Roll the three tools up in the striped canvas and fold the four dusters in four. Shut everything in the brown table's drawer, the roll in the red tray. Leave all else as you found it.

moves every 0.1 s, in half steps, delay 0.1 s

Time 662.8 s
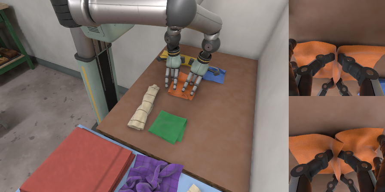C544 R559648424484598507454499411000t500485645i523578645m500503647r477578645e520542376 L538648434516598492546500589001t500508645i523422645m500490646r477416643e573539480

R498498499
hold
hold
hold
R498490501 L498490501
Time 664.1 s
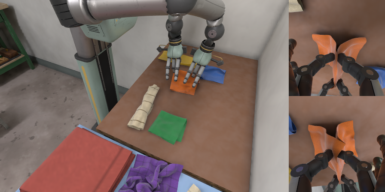C544 R559633423483598504454495412000t500485645i523578645m500503647r477578645e519533377 L538634433513598488546505589001t500508645i523422645m500490646r477416643e573529486

R493458489493500504500e498458523 L493460489493500504500
R490460486493500504500e494458516 L490460486493500504500
R490464484493500504500 L490462484493500504500
R492470486495500503500 L490470486495500503500
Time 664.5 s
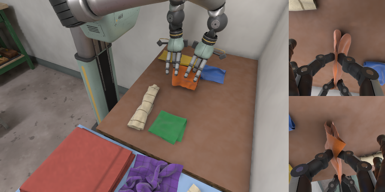C544 R558624421480598499454489412000t500485645i523578645m500503647r477578645e518524380 L536625431510598482546511588001t500508645i523422645m500490646r477416643e573524491

R493480487497500503500 L493480489496500501500
R496488493e498488509 L496490493
R497496497498500501500
hold
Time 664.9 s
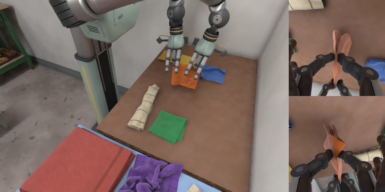C544 R557621419478598496454486412000t500485645i523578645m500503647r477578645e517520381 L536622429509598480546514588001t500508645i523422645m500490646r477416643e573521493

L496498501
hold
hold
hold
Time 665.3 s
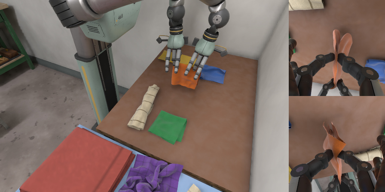C544 R557621419478598496454486412000t500485645i523578645m500503647r477578645e517520382 L536622429509598480546514588001t500508645i523422645m500490646r477416643e573521493

hold
hold
hold
hold
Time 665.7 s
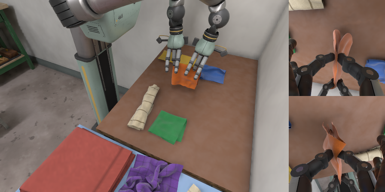C544 R557621419478598496454486412000t500485645i523578645m500503647r477578645e517520382 L536622429509598480546514588001t500508645i523422645m500490646r477416643e573521493

hold
hold
hold
hold
